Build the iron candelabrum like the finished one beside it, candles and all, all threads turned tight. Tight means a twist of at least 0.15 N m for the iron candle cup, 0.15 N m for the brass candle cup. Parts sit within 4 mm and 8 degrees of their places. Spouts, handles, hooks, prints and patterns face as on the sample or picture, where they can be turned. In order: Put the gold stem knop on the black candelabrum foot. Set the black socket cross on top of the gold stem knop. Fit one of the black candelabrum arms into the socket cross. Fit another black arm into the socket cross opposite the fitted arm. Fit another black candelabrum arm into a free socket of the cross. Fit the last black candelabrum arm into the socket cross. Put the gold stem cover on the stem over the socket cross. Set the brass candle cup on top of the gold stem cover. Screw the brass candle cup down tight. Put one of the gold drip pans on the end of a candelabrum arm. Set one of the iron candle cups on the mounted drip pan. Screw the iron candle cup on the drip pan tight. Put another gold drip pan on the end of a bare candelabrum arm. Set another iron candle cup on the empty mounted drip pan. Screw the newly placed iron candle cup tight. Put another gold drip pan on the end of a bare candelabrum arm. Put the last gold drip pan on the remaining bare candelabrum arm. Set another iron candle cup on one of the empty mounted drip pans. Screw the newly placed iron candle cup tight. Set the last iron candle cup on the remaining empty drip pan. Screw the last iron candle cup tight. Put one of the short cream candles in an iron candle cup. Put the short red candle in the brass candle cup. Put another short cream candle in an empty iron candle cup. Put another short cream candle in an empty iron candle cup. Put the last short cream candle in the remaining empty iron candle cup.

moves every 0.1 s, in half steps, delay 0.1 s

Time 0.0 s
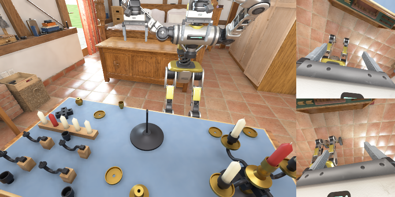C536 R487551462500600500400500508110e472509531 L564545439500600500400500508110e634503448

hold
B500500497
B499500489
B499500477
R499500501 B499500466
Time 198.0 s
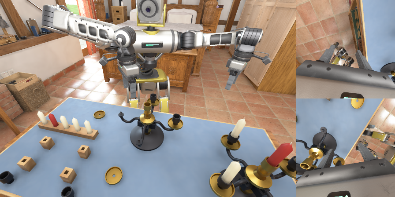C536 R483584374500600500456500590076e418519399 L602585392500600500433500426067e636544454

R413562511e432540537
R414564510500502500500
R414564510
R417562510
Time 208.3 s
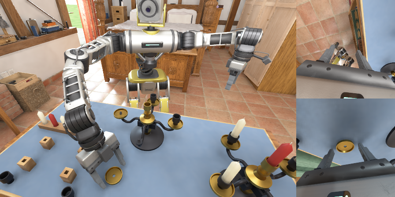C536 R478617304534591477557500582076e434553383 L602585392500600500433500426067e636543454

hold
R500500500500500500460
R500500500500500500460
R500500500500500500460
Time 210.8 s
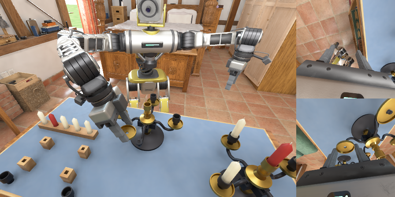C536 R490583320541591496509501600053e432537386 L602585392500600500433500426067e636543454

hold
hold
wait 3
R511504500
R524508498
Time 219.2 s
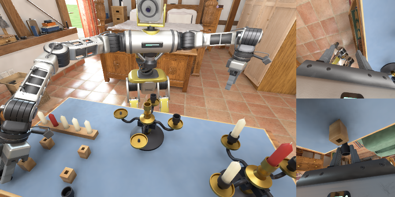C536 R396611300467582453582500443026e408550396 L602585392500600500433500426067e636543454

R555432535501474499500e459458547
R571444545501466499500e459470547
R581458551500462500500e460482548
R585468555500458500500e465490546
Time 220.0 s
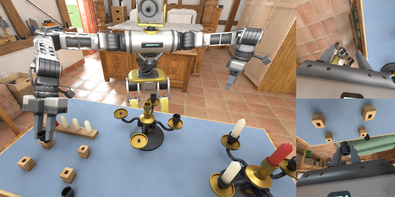C536 R426590320495582443600500492026e392541414 L602585392500600500433500426067e636543454

R590482560500456500500
R591482561500456500500e495490514
R591484561503456500500e499490507 Le501496501
R591484561503458500500e500494500
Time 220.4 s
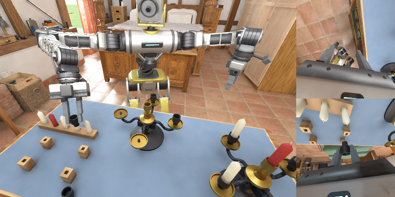C536 R445586334514582444597500525026e390540419 L602585392500600500433500426067e636544454

R590486562501458499500e503494497
R587484560500458497500e505492494
R575484552500462500500
R561488543500470500500
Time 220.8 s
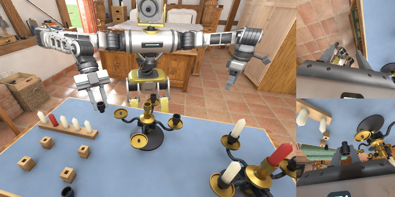C536 R463583347529582451586500551026e390539418 L602585392500600500433500426067e636543454

R541492530501480499500
R523496516501488499500
R510498507
hold
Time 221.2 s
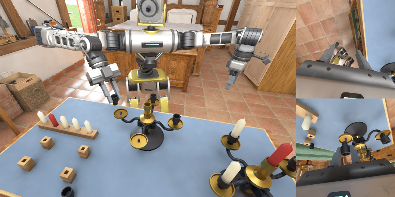C536 R474581356539582458573500568026e391538416 L602585392500600500433500426067e636543454

hold
hold
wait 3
R510506487
R520514475
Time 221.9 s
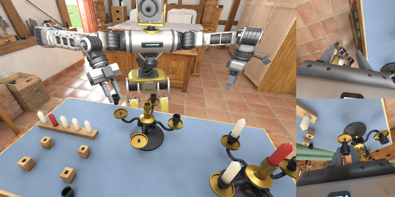C536 R475581356539582458573500568026e391538416 L602585392500600500433500426067e636543454

R520516475
R515512481499500501500
R508510491
R501512499
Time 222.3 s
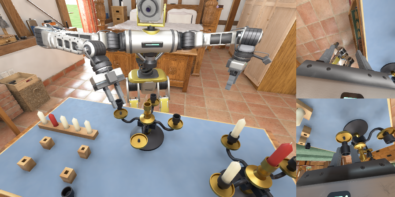C536 R478583352539582458573500568026e395537411 L602585392500600500433500426067e636543454

R499516501
R500518500
R500516500
R500514500
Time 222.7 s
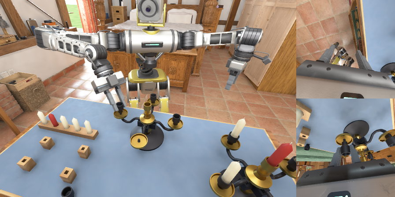C536 R479587351539582458573500568026e395538410 L602585392500600500433500426067e636543454

hold
hold
hold
R500502500500500500516
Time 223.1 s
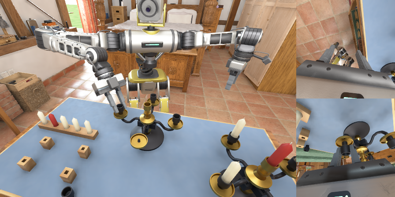C536 R479589351539582458573501568026e395539410 L602585392500600500433500426067e636543454

hold
hold
hold
R500500500507494507500
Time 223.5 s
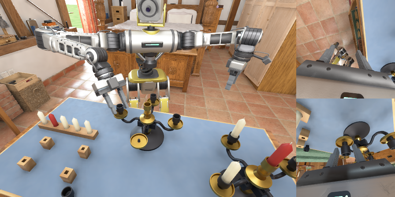C536 R479589351539582458573501568042e395539410 L602585392500600500433500426067e636543454

R499500501519482518500e525476477
R497500503526480525500
R497498503526490528500
R497498503528498529500
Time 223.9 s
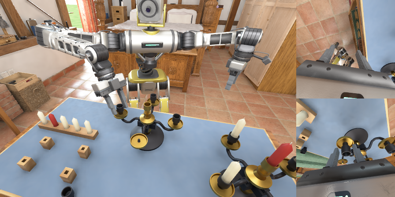C536 R478589351530592474565500576042e400535406 L602585392500600500433500426067e636543454

R497498503526500530500
R499500501526500530500
R497500503526500530500
R497500503520500522500
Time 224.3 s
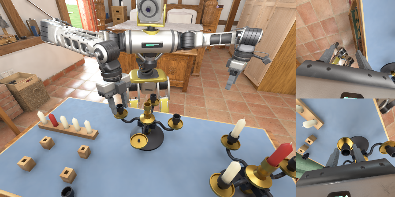C536 R478589352507600494565500576042e413529397 L602585392500600500433500426067e636543454

hold
hold
hold
hold
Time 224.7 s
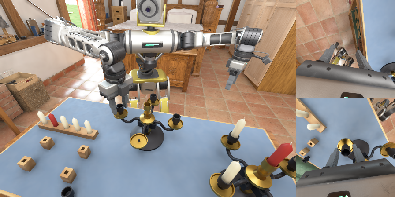C536 R478589352500600500565500576042e419528394 L602585392500600500433500426067e636543454

R500500500500548500460e506484503
R500500500500598500460
R501498499499612501460
R499500499499612501490e507484504
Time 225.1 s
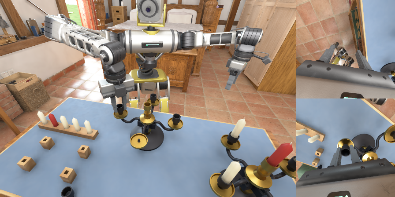C536 R478589352500600500593500538026e420526394 L602585392500600500433500426067e636543454

R499500499500614500490
R499500499500614500490e507480504
R499500499499614501500
R499500499499614501500e509480505
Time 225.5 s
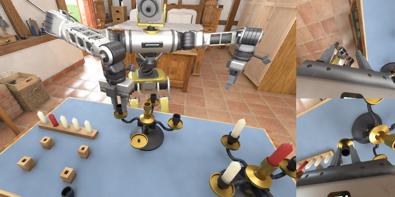C536 R478589352500600500593500464026e421523395 L602584392500600500433500426067e636543454

R499500499499614501500
R499500499499614501500
R497500500500614500500
R497498500500614500500
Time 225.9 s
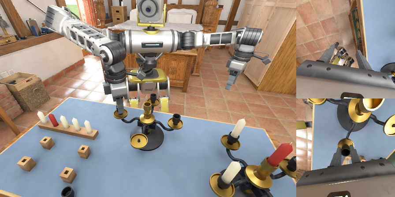C536 R478589352500600500522500402026e422519396 L602585392500600500433500426067e636543454

R497498500499614501500e500502500
R497498500499614501500
R497498500500614500500e499502499
R497498500501614501500
